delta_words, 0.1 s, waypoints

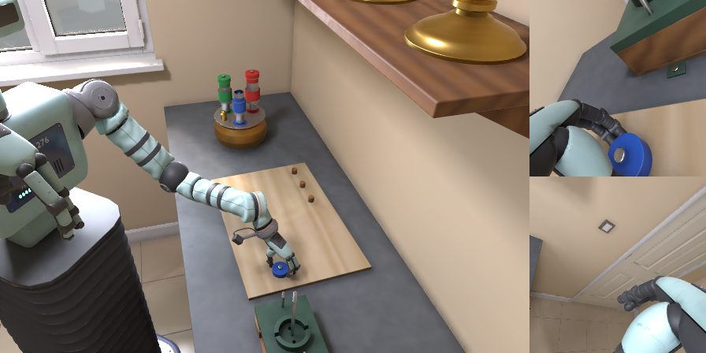R -237 288 310, 0 100 0, 91 0 -42, 81, tips 13 -10 103, 18 89 104, 3 90 105. L 45 894 725, 0 100 0, -87 0 49, 43, tips 13 -10 105, 20 -66 105, 5 -66 105. Base. Camera 920, 0 62 79, 100 0 0

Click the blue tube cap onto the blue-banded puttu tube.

R right 0 tipaway 0 L right 0 ccw 1 close 16t500496500i500504500m500504500 B501499500
